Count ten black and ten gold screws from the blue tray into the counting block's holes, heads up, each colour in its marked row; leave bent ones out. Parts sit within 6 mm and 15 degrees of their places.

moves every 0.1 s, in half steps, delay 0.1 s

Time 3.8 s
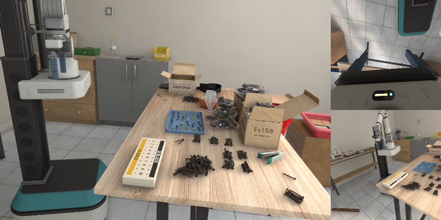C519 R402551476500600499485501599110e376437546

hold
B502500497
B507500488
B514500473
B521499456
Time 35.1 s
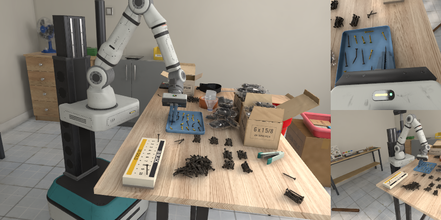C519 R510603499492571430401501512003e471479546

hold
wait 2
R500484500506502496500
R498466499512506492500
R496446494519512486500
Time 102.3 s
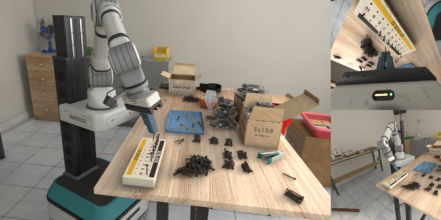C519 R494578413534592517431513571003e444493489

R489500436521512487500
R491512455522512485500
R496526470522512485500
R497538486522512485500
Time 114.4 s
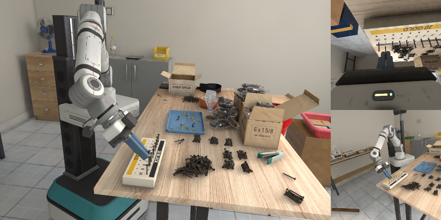C519 R491588395567574491513500599002e435500480

R499504502
R499506502
R497510501
R498512499
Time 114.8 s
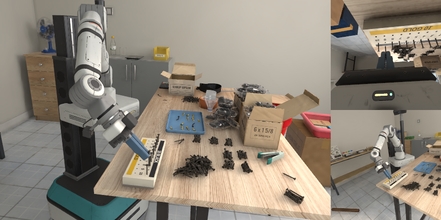C519 R491588396567574491513500599002e435500480

R500514500
R500514500
R500518500
R500520500
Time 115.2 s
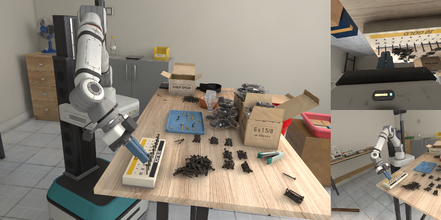C519 R491591396567574491513500599002e435501479

R500520500
R500516500
hold
hold
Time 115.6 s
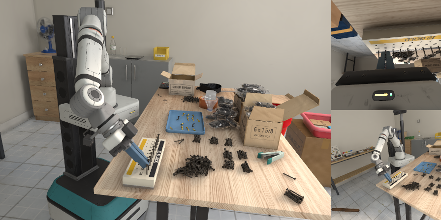C519 R491595396567574491513500599002e435502478

hold
R500500500500500500510
hold
hold
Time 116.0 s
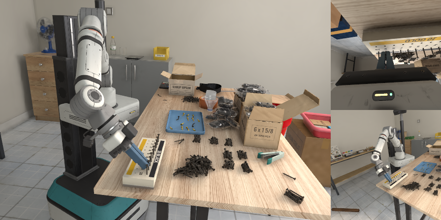C519 R491595396567574491513500599002e435503477

hold
hold
hold
R498496499499500502500
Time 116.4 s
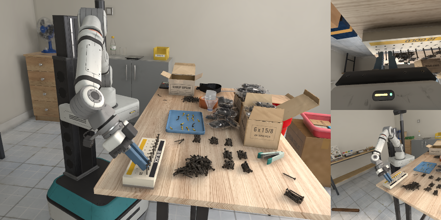C519 R491595396567574491513500599012e435503477

R493484501498496505500
R486470503495492511500
R480456506493484516500
R477450512490478522500
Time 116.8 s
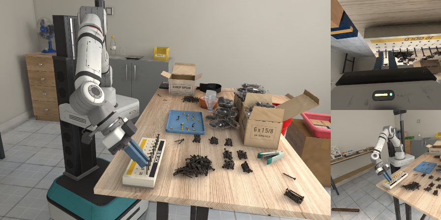C519 R489593396564576492510502599012e435501479

R488458523487474525500
R499472537486474527500
R512490551487472525500
R520500559487472525500
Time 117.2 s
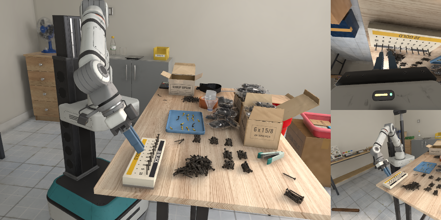C519 R487584400552585495492511599012e436495485

R526508566488472523500
R529508569488472523500
R528506571488472523500
R529506569489472521500
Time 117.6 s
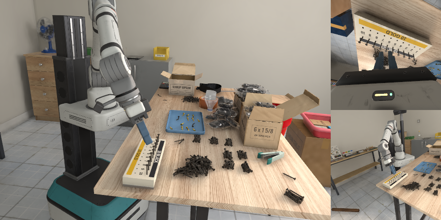C519 R492585413538592496470517594012e441488493

R529506569487472520500
R529508569488470519500
R528506571486470518500
R528506571486470518500
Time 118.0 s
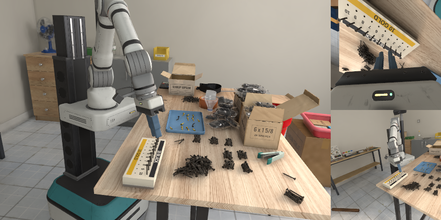C519 R497586428526596493449519584012e446483503

R529506569486470518500
R529508569484470517500
R529508569485470515500
R530506572483470514500
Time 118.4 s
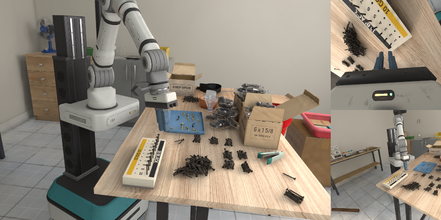C519 R503588442516598487430520569012e449479512

R530506570483470514500
R530506570481470514500
R530506570481472514500
R530506570479472513500
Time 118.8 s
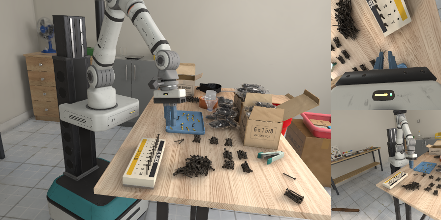C519 R509589457510597477415520549012e451476522

R530506570477472512500
R530506572478470510500
R530506572478470510500
R529506569475472511500
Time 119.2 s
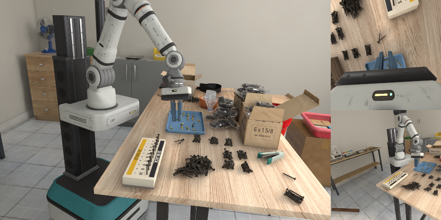C519 R515591472508593464406519527012e454474531

R528506565475472511500
R526504560475472511500
R524504550474472510500
R520506539474474510500
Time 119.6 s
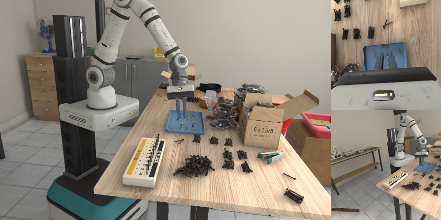C519 R521592486510586450401514505012e457473539

R514510528474474510500
R510514517474474510500
R507514510477478507500
R503512503482484505500
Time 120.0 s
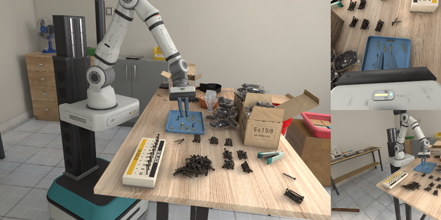C519 R524594492514576437401505484012e462475543

R500506500489492504500
R500502500
hold
hold
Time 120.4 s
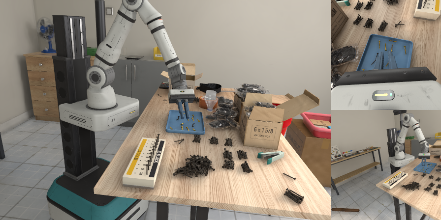C519 R524596493517571432403501477012e465476544

hold
R501502492500498500500
R504508482
R507514470500498500500
R507520464500498500500
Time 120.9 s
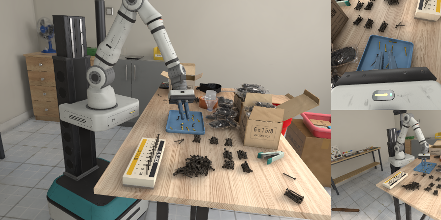C519 R524597491517571432403501476012e465477543

R506522466500498500500
R506522472500498500500
R506518481
R503514488
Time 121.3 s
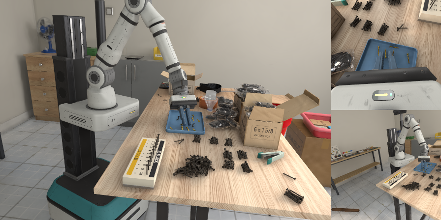C519 R526601484518571432403500475012e469480538

hold
R500502500
hold
R500502500500500500488
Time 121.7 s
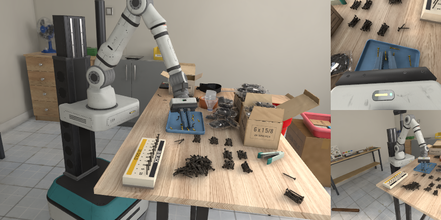C519 R526603483518571432403500474012e471481537

R500500500
hold
hold
hold
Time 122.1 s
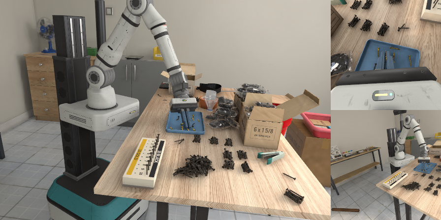C519 R526603483518571432403500474003e471481537

hold
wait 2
R500484500505504498500
R498466499512508497500
R493446495521514492500
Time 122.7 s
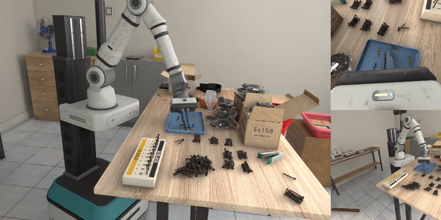C519 R526602483518572433403501475003e470480537

R489440491528520491500
R483446484532522488500
R477458477532522488500
R469474467533522488500
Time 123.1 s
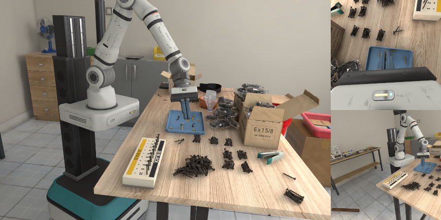C519 R525591481516582445401511488003e458474538

R463484460533522488500
R460494456533522488500
R460496456532522488500
R460496456532522488500
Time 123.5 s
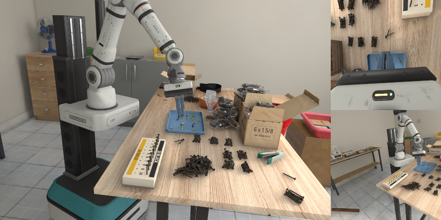C519 R518587473516591462402520508003e451472533

R461494455532520488500
R463494455532520488500
R461494455532522488500
R460496456532522488500
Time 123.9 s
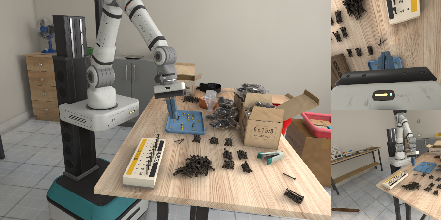C519 R510586463519596480407524527003e447473527

R460496456532522488500
R460494456532522488500
R461494455532522488500
R461494455532522488500
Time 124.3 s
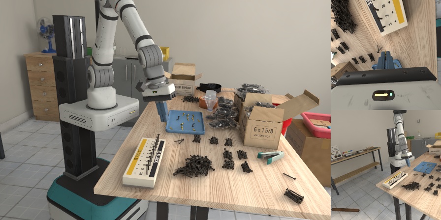C519 R502585454526597499415523547003e444475518

R462496457532522488500
R463496460532522488500
R466498463532522488500
R472504468532522488500
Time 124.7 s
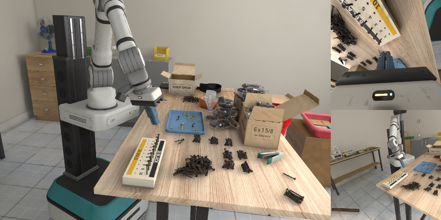C519 R494584445535592515426518565003e441479507

R477514477532522488500
R484528486532520488500
R491538492529520489500
R497534497524518491500
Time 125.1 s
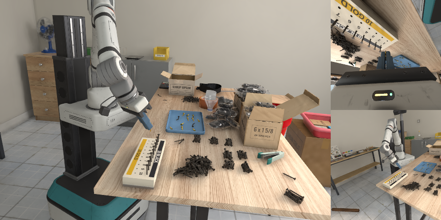C519 R489586440546584529438507578003e438486496

R500524500518514493500
R499512502511508496500
hold
hold
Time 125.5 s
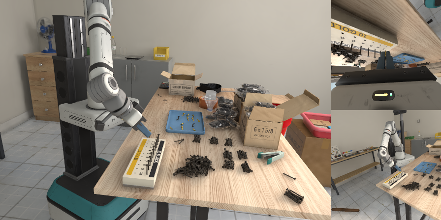C519 R489592439554577535447499585003e437491489

R500500500500500500500
hold
R497502501
R495504502
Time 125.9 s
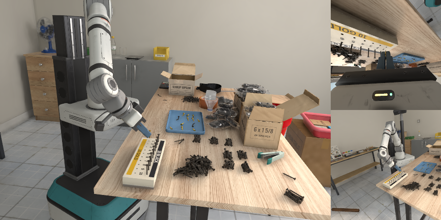C519 R489592439554576535447499585003e437491489

R495508502500498500500
R497512501
R500514500
R500514500
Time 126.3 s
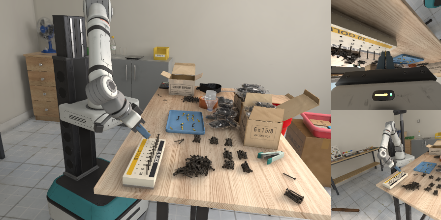C519 R488594440554576536446499584003e437491489

R500512500
R500510500
hold
hold
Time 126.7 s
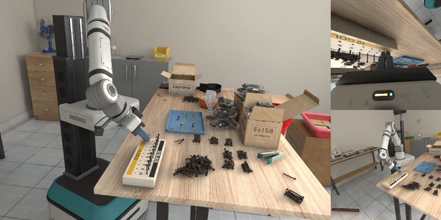C519 R488596440554576536446498584003e437492487

hold
R500500500500500500510
hold
hold
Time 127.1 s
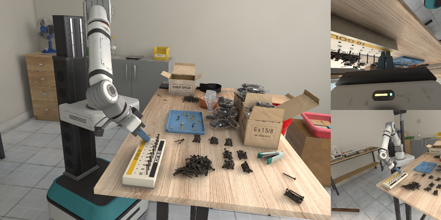C519 R488596440554576536446498584003e437493487

hold
R496490498497498501500
R492476494492496503500
R486460492483492508500
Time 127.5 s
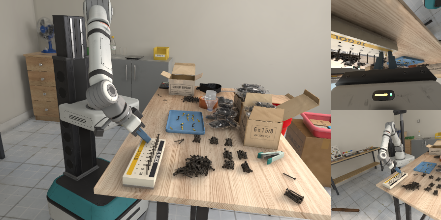C519 R488596439553577536446499584013e437492488

R484452493475486513500
R492454503471480516500
R505466518469480517500
R518484534469480517500
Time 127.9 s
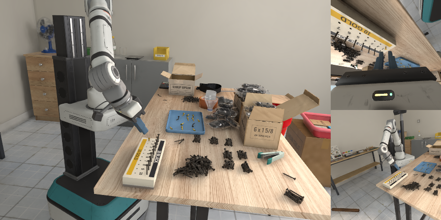C519 R485587438544585528438507578013e437485496

R530498550469480517500
R539508561469480517500
R544510565467480516500
R543510567467480516500
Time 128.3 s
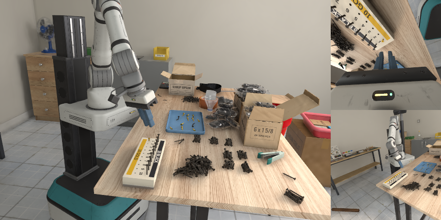C519 R491586448531594513426515566013e440478509

R543510567469480517500
R545510568469482517500
R545510568469482517500
R542510569469480517500
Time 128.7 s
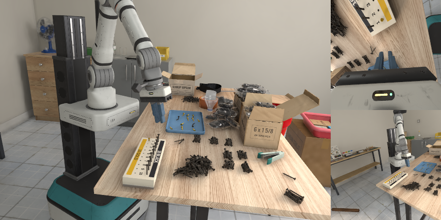C519 R500588461519598493416520550013e444473523

R543510567469480517500
R543510567469480517500
R543510567468482519500
R543510562467482516500
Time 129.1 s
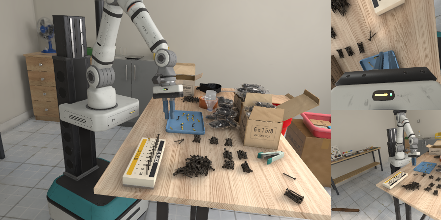C519 R508590476510596474407519533013e448471533

R541508557467480516500
R535506550467480516500
R530506541467480516500
R523508532468480514500
